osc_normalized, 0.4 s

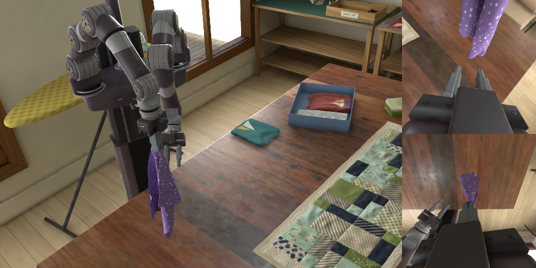R 499 -82 446, 1 0 -100, 49 -87 1, 2. L 354 9 233, 62 -37 -69, -53 -85 -2, 35. Base. Camera 1552 -382 1214, -76 33 -56, 45 89 -9

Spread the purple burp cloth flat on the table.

[-0.002, 0.006, 0.001, 0.000, 0.000, 0.000, 1.00, -0.001, 0.005, 0.000, 0.000, 0.000, 0.000, 0.26, -0.511, 0.553, 0.003]
